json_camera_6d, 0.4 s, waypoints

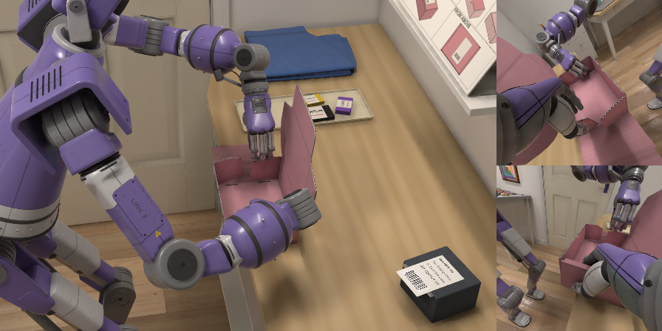R -6 160 1818, -41 73 54, -16 -64 75, 6, tips 15 37 123, 20 58 123, 5 58 123, -13 58 120. L 14 -35 1966, -1 79 61, -22 -59 77, 30, tips 15 -24 124, 21 -69 126, 4 -69 125, -12 -70 122. Base. Camera 2023, 0 -79 -61
{"right": {"position": [-0.006, 0.160, 1.818], "rotation": [-0.896, -0.221, -0.384, -0.162, -0.644, 0.748], "gripper": 0.006, "thumb": [0.015, 0.037, 0.123], "index": [0.020, 0.058, 0.123], "middle": [0.005, 0.058, 0.123], "ring": [-0.013, 0.058, 0.120]}, "left": {"position": [0.014, -0.035, 1.966], "rotation": [-0.976, 0.125, -0.178, -0.218, -0.595, 0.774], "gripper": 0.030, "thumb": [0.015, -0.024, 0.124], "index": [0.021, -0.069, 0.126], "middle": [0.004, -0.069, 0.125], "ring": [-0.012, -0.070, 0.122]}, "base": [0.000, 0.000, 0.000]}

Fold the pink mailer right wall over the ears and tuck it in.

{"right": {"position": [-0.007, 0.167, 1.822], "rotation": [-0.898, -0.219, -0.382, -0.161, -0.643, 0.749], "gripper": 0.000, "thumb": [0.015, 0.043, 0.121], "index": [0.020, 0.057, 0.122], "middle": [0.005, 0.055, 0.122], "ring": [-0.014, 0.059, 0.119]}, "left": {"position": [0.015, -0.034, 1.965], "rotation": [-0.976, 0.124, -0.180, -0.218, -0.597, 0.772], "gripper": 0.030, "thumb": [0.015, -0.024, 0.124], "index": [0.021, -0.069, 0.125], "middle": [0.004, -0.069, 0.125], "ring": [-0.012, -0.070, 0.122]}, "base": [0.000, 0.000, 0.000]}
